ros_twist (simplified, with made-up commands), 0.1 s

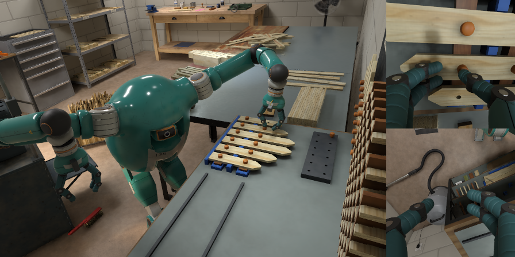R 332 -412 144, 0 0 -100, -4 100 0, 48, tips 0 -33 145, 12 32 147, -12 32 146. L 395 362 72, -9 -4 -100, -91 -40 10, 22, tips 0 20 146, 12 -20 146, -12 -19 146. Base. Camera 1058 -492 691, -71 49 -50, 61 79 -9

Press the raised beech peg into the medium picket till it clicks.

right_twist: {linear: {x: 0.000, y: 0.000, z: 0.000}, angular: {x: 0.00, y: 0.00, z: 0.00}}
right_gripper: {position: 0.048}
right_thumb: {thumb_x: 0.000, thumb_y: 0.000, thumb_z: 0.000}
right_index: {index_x: 0.000, index_y: 0.000, index_z: 0.000}
right_middle: {middle_x: 0.000, middle_y: 0.000, middle_z: 0.000}
left_twist: {linear: {x: 0.099, y: 0.071, z: 0.076}, angular: {x: 0.03, y: -0.03, z: 0.07}}
left_gripper: {position: 0.027}
left_thumb: {thumb_x: 0.000, thumb_y: 0.013, thumb_z: 0.008}
left_index: {index_x: 0.000, index_y: 0.000, index_z: 0.000}
left_middle: {middle_x: 0.000, middle_y: 0.000, middle_z: 0.000}
cmd_vel: {linear: {x: 0.000, y: 0.000}, angular: {z: 0.00}}
